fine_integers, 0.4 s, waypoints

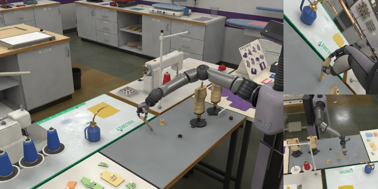R 457 -588 890, 0 0 -100, 35 -94 0, 20, tips 12 16 104, 13 61 106, 5 37 58, -8 35 51. Base. Camera 1228 788 1795, -44 -79 -43, -87 49 0
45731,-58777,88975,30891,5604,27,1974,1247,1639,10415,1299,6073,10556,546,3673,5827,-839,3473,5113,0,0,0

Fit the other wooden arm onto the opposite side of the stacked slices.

42165,-60041,94959,30910,5617,2,522,1270,2048,10363,1246,5643,10452,544,3674,5818,-837,3475,5104,5,7,1
